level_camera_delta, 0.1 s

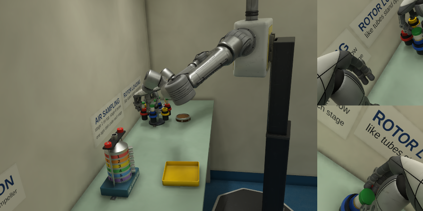R -90 601 1713, -2 100 1, -97 -2 24, 29, tips 15 27 134, 26 73 136, 7 72 135, -11 46 60. L -128 538 1462, 0 100 1, 74 0 -67, 49, tips 13 -18 134, 25 -83 135, 7 -84 136, -11 -43 71. Base. Camera 1589, -3 33 94, 100 8 0

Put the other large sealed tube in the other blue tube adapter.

R500493500500500500499t500501500i500500499m500500500r500499501 L500500500500500500499t500500500i500500500m500500500r500500500 B500500500
